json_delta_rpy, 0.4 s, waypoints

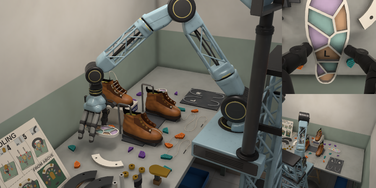R 605 347 102, 0 3 -100, -10 99 3, 61, tips 0 -44 176, 30 101 174, 0 40 178, -30 101 174. Camera -323 1329 945, 51 -74 -45, -83 -55 -3

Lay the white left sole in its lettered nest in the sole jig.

{"arm": {"position": {"x": -28.7, "y": -28.0, "z": 96.4}, "rotation": {"roll": -0.4, "pitch": 0.1, "yaw": -9.3}, "grip": 0.30, "thumb": {"thumb_x": 0.0, "thumb_y": 14.8, "thumb_z": -2.7}, "index": {"index_x": 0.0, "index_y": -5.6, "index_z": 2.6}, "middle": {"middle_x": 0.0, "middle_y": -23.0, "middle_z": -5.0}, "ring": {"ring_x": 0.0, "ring_y": -5.6, "ring_z": 2.6}}}
